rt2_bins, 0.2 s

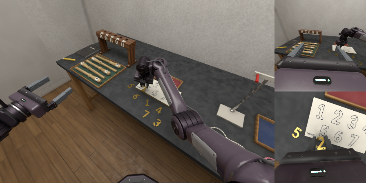R 661 -88 59, 25 -10 -96, -33 -94 1, 29. L 466 284 283, 87 -48 -7, -49 -87 -8, 110. Camera 134 -4 598, 66 -5 -75, -7 -100 0

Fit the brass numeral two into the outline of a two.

0 133 109 127 128 128 99 197 128 128 128 128 128 128 0
